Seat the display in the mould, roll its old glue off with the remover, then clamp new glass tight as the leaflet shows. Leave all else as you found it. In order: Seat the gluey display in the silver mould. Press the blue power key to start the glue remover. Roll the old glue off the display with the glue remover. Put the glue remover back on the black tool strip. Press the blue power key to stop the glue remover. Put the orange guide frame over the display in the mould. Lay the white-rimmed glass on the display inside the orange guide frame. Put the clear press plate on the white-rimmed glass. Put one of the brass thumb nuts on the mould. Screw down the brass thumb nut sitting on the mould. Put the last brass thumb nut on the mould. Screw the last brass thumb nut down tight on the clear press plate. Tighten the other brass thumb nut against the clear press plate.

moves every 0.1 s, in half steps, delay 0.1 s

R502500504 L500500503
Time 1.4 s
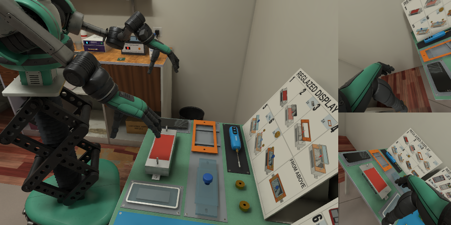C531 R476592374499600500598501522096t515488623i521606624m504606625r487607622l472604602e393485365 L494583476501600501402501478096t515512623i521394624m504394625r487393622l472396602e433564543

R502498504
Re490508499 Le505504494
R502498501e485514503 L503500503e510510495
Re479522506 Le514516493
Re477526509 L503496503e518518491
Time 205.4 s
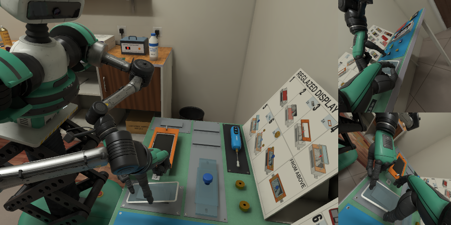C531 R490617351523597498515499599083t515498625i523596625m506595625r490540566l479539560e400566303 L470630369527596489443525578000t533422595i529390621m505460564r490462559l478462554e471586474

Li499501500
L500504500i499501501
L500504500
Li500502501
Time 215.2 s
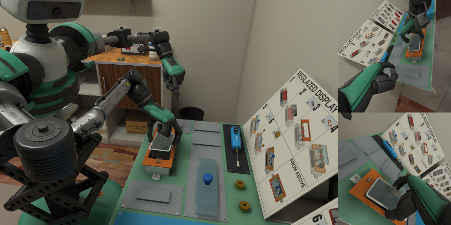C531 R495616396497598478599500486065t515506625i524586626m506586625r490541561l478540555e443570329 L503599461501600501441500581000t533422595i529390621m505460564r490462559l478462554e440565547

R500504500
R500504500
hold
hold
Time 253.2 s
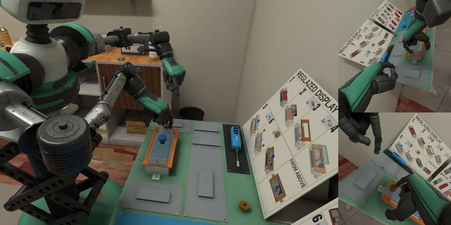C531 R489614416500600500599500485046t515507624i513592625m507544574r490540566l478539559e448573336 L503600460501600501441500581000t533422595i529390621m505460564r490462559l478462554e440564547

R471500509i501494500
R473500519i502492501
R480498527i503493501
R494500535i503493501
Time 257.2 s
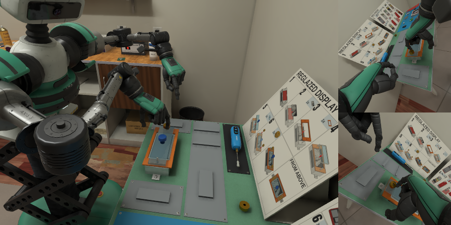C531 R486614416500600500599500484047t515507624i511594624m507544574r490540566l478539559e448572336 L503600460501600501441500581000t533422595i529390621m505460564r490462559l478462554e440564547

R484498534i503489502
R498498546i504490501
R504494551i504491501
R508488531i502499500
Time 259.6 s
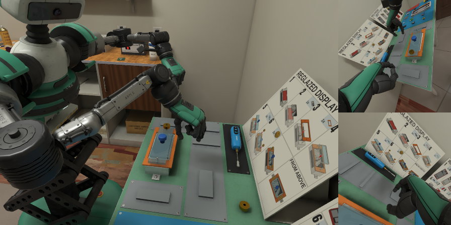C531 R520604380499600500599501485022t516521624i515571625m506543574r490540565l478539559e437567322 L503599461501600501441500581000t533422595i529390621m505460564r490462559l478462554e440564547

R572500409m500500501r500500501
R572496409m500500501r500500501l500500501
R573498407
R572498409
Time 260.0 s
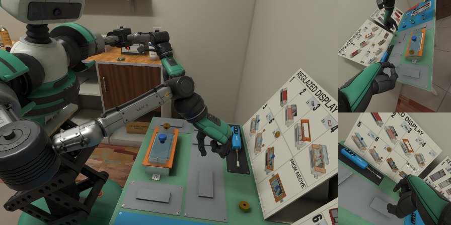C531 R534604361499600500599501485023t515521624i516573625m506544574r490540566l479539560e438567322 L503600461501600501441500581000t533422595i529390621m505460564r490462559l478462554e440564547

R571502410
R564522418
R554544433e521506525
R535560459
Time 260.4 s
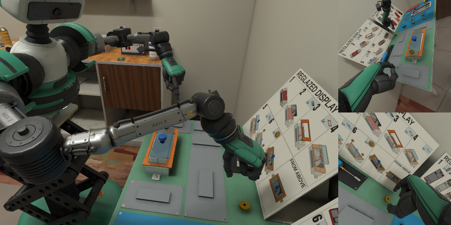C531 R547609344499600500599501485023t515521624i515573625m506544574r490540566l479539560e442567327 L503600461501600501441500581000t533422595i529390621m505460564r490462559l478462554e440564547

R518560481
R504554498
R500538503
R499520502
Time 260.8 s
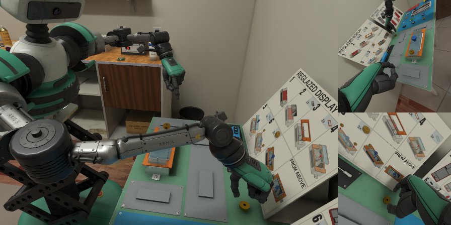C531 R550619342499600500599501485023t515521624i515573625m506544574r490540566l479539560e443571329 L503600461501600501441500581000t533422595i529390621m505460564r490462559l478462554e440564547

hold
hold
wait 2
R500508500
R500518500
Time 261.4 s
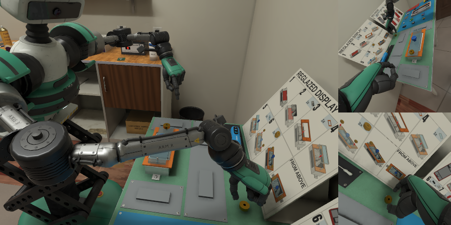C531 R550620342499600500599501485023t515521624i515573625m506544574r490540566l479539560e443572329 L503600461501600501441500581000t533422595i529390621m505460564r490462559l478462554e440564547

R497528500
R497530500
R497524500
R500514500
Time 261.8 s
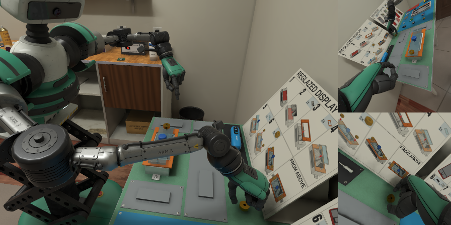C531 R549625342499600500599501485023t515521624i515573625m506544574r490540566l479539560e442574329 L503600461501600501441500581000t533422595i529390621m505460564r490462559l478462554e440564547

hold
R500502500
hold
hold
hold
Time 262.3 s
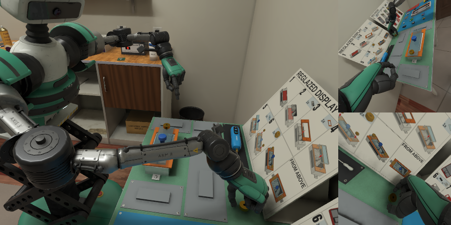C531 R549627342499600500599501485023t515521624i515573625m506544574r490540566l479539560e442574329 L503600461501600501441500581000t533422595i529390621m505460564r490462559l478462554e440564547

Rt500503500i500498500
Rt500505500i500495500
hold
Rt500504500i500495500
Rt499504500i499495500
Ri499495500
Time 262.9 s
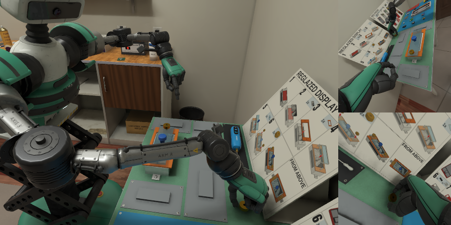C531 R549627342499600500599501485015t515526624i516568625m506544574r490540566l479539560e442574329 L503600461501600501441500581000t533422595i529390621m505460564r490462559l478462554e440564547

Rt500504500i500495500
Rt501500500i500498500
Rt501504499i501495499m500500499r500500499l500500499
Rt501509497i502491497m500500497r500500497l501500497
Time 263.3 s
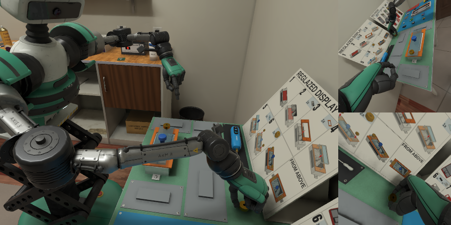C531 R549627342499600500599501485012t515527625i515565626m506544574r490540566l479539560e442574329 L503600461501600501441500581000t533422595i529390621m505460564r490462559l478462554e440564547

Rt500510497i501490497
Rt500511497i501490497m500500497r500500497l501501497
Rt501510498m500500497r500500497l501500497
Rm500500497r500500497l500500498
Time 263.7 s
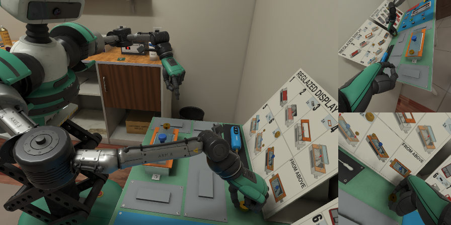C531 R549627342499600500599501485010t514529624i515563625m506544571r490540563l479539556e442574329 L503600461501600501441500581000t533422595i529390621m505460564r490462559l478462554e440564547

Rm500500497r500500497l500500498
hold
R500492500m500500497r500501497l500501498
R500482500
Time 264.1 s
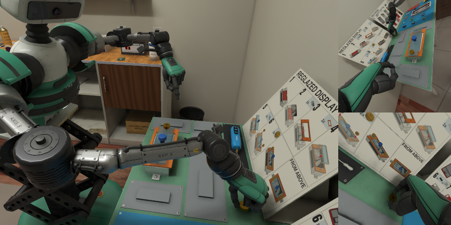C531 R549627342499600500599501485010t515529624i515563625m507544567r490540559l479539554e442574329 L503600461501600501441500581000t533422595i529390621m505460564r490462559l478462554e440564547

R500464500m500500497l500501498
R499448502r500501498
R492430504
R481416510m500501498r499501499l500501499e488464480
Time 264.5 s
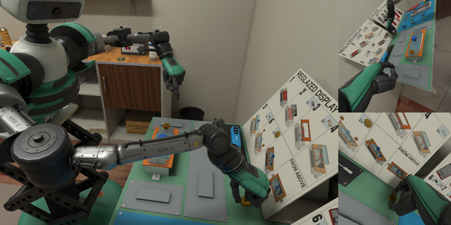C531 R549619342500600500599500485010t515529624i515563625m507544564r490541557l478541551e442571328 L503600461501600501441500581000t533422595i529390621m505460564r490462559l478462554e440564547

R458424522
R430450540
R409478549502500501500r500502499
R399494554
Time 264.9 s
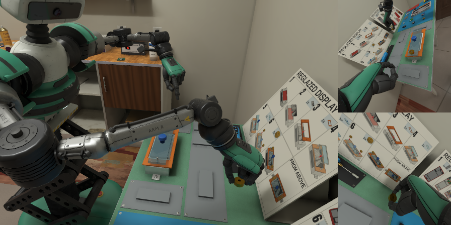C531 R539607348500600500599500485011t515529624i515563625m507545562r490542556l478542551e435567320 L503600461500600501441500581000t533422595i529390621m505460564r490462559l478462554e440564547

R399500554e448498459
R400502557e452496464
R400502557e456496471
R398502555
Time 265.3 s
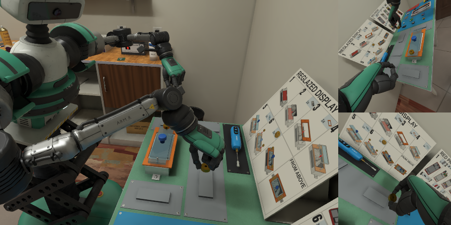C531 R519606359500600500599500484011t515529624i515563625m507545562r490543555l478542551e425567312 L503600461500600501441500581000t533422595i529390621m505460564r490462559l478462554e440564547

R401500555
R405502553
R415504548
R428508541
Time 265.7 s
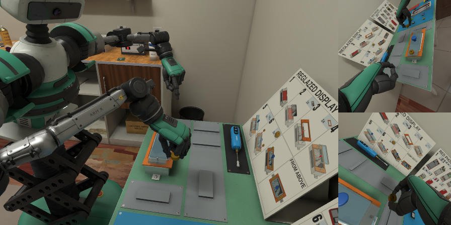C531 R500606369500600500599500484011t515529624i515563625m507545562r490543555l478542551e419567309 L503600461501600501441500581000t533422595i529390621m505460564r490462559l478462554e440564547

R450512528
R471520515
R490520505
R499512502
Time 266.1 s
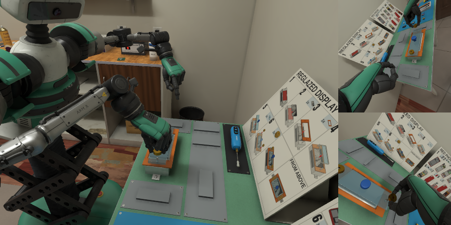C531 R491609374500600500599500484011t515529624i515563625m507545562r490543555l478542551e417569308 L503600461501600501441500581000t533422595i529390621m505460564r490462559l478462554e440564547

hold
hold
Rt502511498
hold
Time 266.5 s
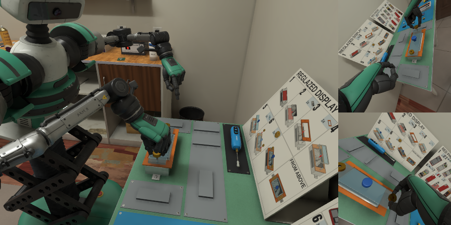C531 R491610374499600500599501485011t515529624i515563625m507545562r490543555l478542551e417569308 L503600461501600501441500581000t533422595i529390621m505460564r490462559l478462554e440564547

hold
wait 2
Lt499506508i498500501m500500501
Lt497527523i494501501m500499503r500500501
Lt491563531i493503502m501499505r500499503l501500501
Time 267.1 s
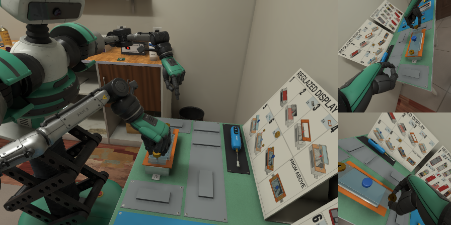C531 R491610374499600501599501485010t515529625i515564625m507545562r490543555l478542551e417569308 L503600461501600501441500581000t533426600i527390622m505460564r490462559l478462554e440564547

Lt486570522i491505502m501497508r500500503l501500502
Lt487560506i493505502m501498507r500498505l501499504
Lt490533496i494502500m500498505
Lt495517496i497500500
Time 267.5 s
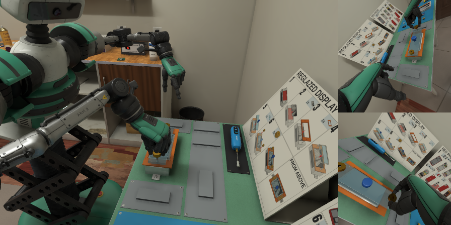C531 R491610374499600501599501485010t515529625i515564625m507545562r490543555l478542551e417569308 L503600461501600501441500581060t519501626i517395624m506457573r490461563l479462558e440564547

Lr500499502
Ll500499501
L498500496t500493501i500504501
L496504481t500489501i500511501
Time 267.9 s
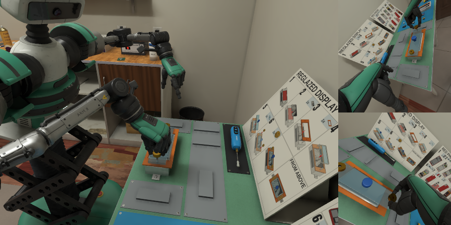C531 R491610374499600501599501485010t515529625i515564625m507545562r490543555l478542551e417569308 L503600460501600501441500581068t515510624i515397625m506457574r490460566l479461559e440564547

L492508459t500487501i500512501
L491512440t500488500i500509499
L487516426t500499500i500498500
L486520415498500499500t500493500i500505500m500500498r500500499l500500499
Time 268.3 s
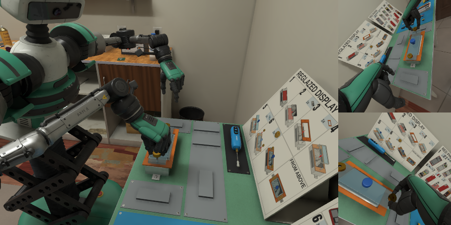C531 R491610374499600500599501485010t515529625i515564625m507545562r490543555l478542551e417569308 L501602450500600501441500581048t515496625i515409626m506457574r490460566l479461560e447566542

L484520408t500497500i500504500m500499500r500501500l501500500
L484520408i500502500m500500501e556512443
L484518413i500499500m500500501r500500501
L487516429t500495500i500505500m500500499r500499499l500500499
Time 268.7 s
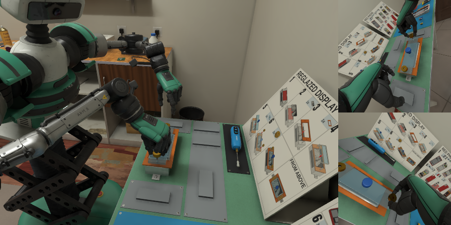C531 R491610374499600500599501485010t515529625i515564625m507545562r490543555l478542551e417569308 L498606432501600500441500581044t515493625i515411626m506456574r490460566l479461559e458569531

L488512443t500493500i501508500m500500497r500500497l500500497
L492508459t500501500i500499500m500500499r500500499l500501500
L496504473t500503500i500498500m500500501r500500501l500500501
L498502487m500500502l500500502
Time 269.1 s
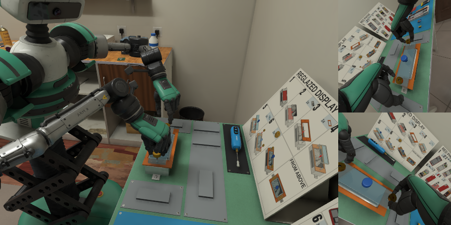C531 R491610374499600500599501485010t515529625i515564625m507545562r490543555l478542551e417569308 L497608422501600500441500581041t515491625i515414626m506456573r490460565l479461559e463571524

hold
Lt500501500
hold
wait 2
L502510501
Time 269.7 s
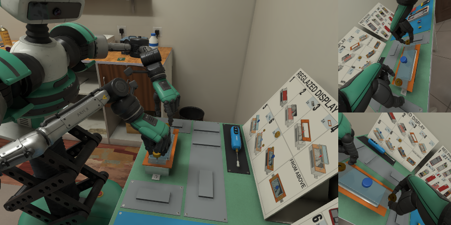C531 R491610374499600501599501485010t515529625i515564625m507545562r490543555l478542551e417569308 L496608422501600500441500581043t515493625i515414626m506456574r490460566l479461560e463571524

L502520501497500500500
L499524504
L496520505
L494510508
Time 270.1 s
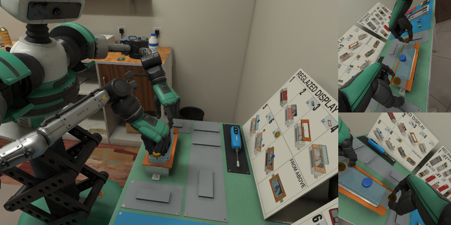C531 R491610374499600501599501485010t515529625i515564625m507545562r490543555l478542551e417569308 L496612422501600499441501581043t515493625i515414626m506456574r490460566l479461560e462573525

L492504512
L499498520
L505500525
L505500528
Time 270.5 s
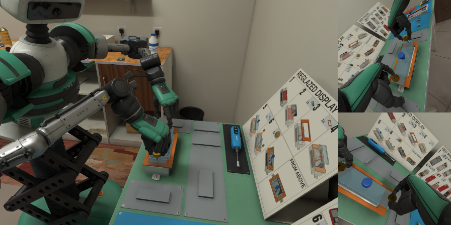C531 R491610374499600501599501485010t515529625i515564625m507545562r490543555l478542551e417569308 L496613425501600499442502581045t515493625i516409625m506456574r490460566l479461560e460573528

L498500527i499506500
L486500525i499508500
Rt501511497i501492498 L475500523i500509500
R497498500 L469500515i501510500
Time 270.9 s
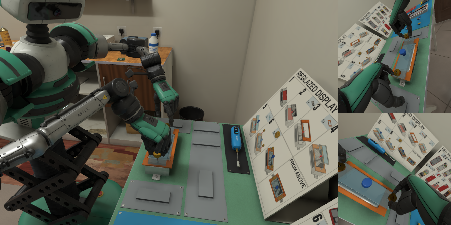C531 R491610374499600501599501485010t515529625i515564625m507545562r490543555l478542551e417569308 L495613430501600499441502581045t515493625i513410625m506456574r490460566l479461560e457573532

L467500501
L473498485i502505501e507494495
L483498477i501498501
L495498472i501496500
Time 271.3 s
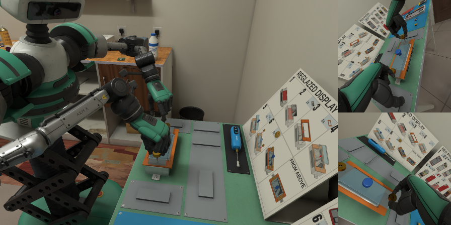C531 R491610374499600501599501485010t515530624i515564625m507545562r490543555l478542551e417569308 L489613429501600499441502581041t515493625i515418626m506456574r490460566l479461560e457572532

L505500470i500496500
L514500475i500493500
L521502481i500489500
L528502495i499487500
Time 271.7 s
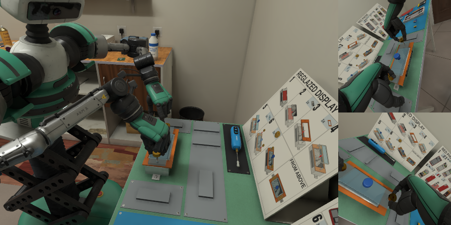C531 R491610374499600500599501485010t515530624i515564625m507545562r490543555l478542551e417569308 L491613424501600499442501581039t515493625i517421626m506456574r490460566l479461560e461573527

L530502505i498486499
L526500509i498489499
Li497496499
L503498503500498500500i497501500
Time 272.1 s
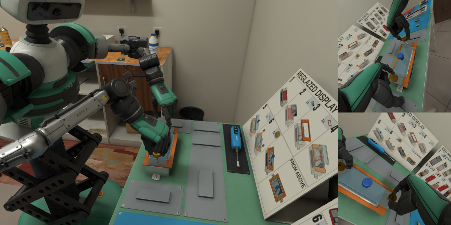C531 R491610374499600501599501485010t515530624i515564625m507545562r490543555l478542551e417569308 L495613424501600499442501581046t515493625i515407625m506456574r490460566l479461560e461573527

Li499505501
Li501507501
L503500505i501507501
L508500515i501507500
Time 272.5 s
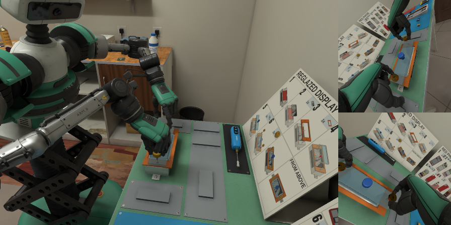C531 R491610374499600501599501485010t515530624i515564625m507545562r490543555l478542551e417569308 L495613424501600499441501581045t515493625i515409625m506456574r490460566l479461560e461573527

L508500522i501508500
L505500525i500509500
L494500526i500510500
L479500524i501510500
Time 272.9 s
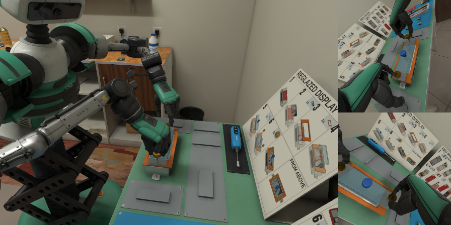C531 R491610374499600501599501485010t515530624i515564625m507545562r490543555l478542551e417569308 L496613429501600499441501581044t515493625i514411625m506456574r490460566l479461560e458573530

L468500520i501509501
L461498512i502507501
L469492505
L485482503i500496500
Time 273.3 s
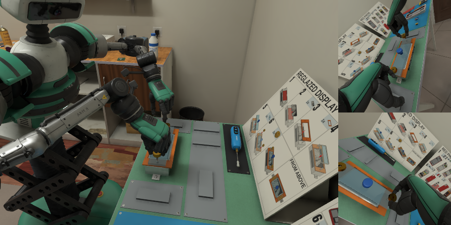C531 R491610374499600501599501485010t515530624i515564625m507545562r490543555l478542551e417569308 L490612432501600499441502581040t515493625i516420626m506456574r490460566l479461560e455572534

L497474503i499494500
L500470503
L505468510
L510462522i500499500
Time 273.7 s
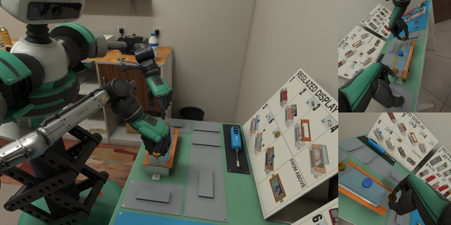C531 R491610374499600501599501485010t515530624i515564625m507545562r490543555l478542551e417569308 L490607432501600499441501581042t515493625i515415626m506456574r490460566l479461560e455570534

L521464544
L530474567e462478536
L538484582e450478547
Re500492500 L540486586503498500500
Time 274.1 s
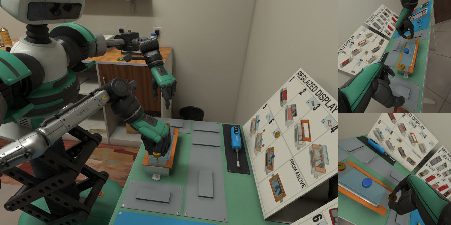C531 R491610374499600501599501485010t515530624i515564625m507545562r490543555l478542551e417569308 L495601444501600499441501581043t515493625i515414626m506456574r490460566l479461560e448566541

L535488579
L530490567
L523496551
L517496535
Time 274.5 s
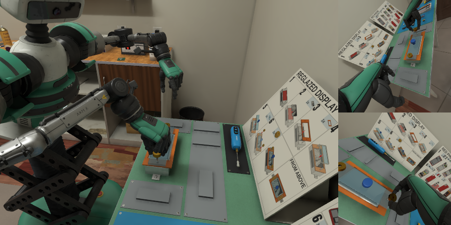C531 R491610374499600501599501485010t515530624i515564625m507545562r490543555l478542551e417568308 L501599458501600500440501580043t515493625i515414626m506456574r490460566l479461560e441564546

L510496522
hold
hold
hold
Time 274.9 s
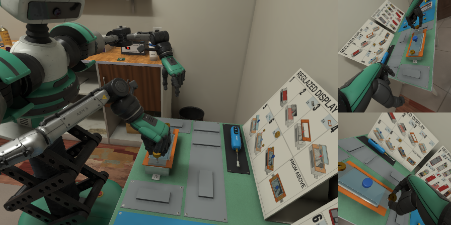C531 R491610374499600501599501485010t515530624i515564625m507545562r490543555l478542551e417568308 L503599461501600500440500580043t515493625i515414626m506456574r490460566l479461560e440564547

R500500500
R502506501498500499500
R500510503
R502510504
R502506501
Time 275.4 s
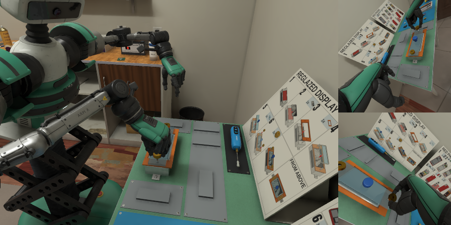C531 R491612375500600500599500485010t515530624i515564625m507545562r490543555l478542551e417568308 L503599461501600500440500580043t515493625i515414626m506456574r490460566l479461560e440564547

R502504501
R499504502
R497504500
hold
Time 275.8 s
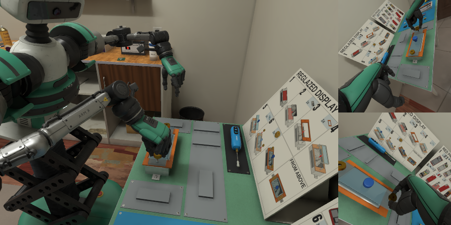C531 R491612375500600500599500485010t515530624i515565626m507545562r490543555l478542551e418569309 L503599461501600500440500580043t515493625i515414626m506456574r490460566l479461560e440564547

R496504499
R497504497
Rt500509497i502489497
hold
